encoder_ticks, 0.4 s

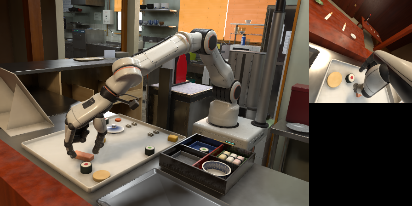R joints 4 41 68 -43 49 21, 835 -127 1006, -7 -16 -98, 91 -40 0, 30, tips 21 31 177, 22 102 179, 9 62 105, -14 57 94, -30 56 85. Torso joints 531. Base. Camera 1295 524 1407, -75 -60 -28, -64 77 5
2099,2515,2819,1563,2601,2283,30,21,31,177,22,102,179,9,62,105,-14,57,94,-30,56,85,531,0,0,2048

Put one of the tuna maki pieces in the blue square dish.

2089,2536,2816,1550,2587,2314,30,21,31,177,21,102,178,9,61,105,-14,57,93,-30,55,84,531,0,0,2048
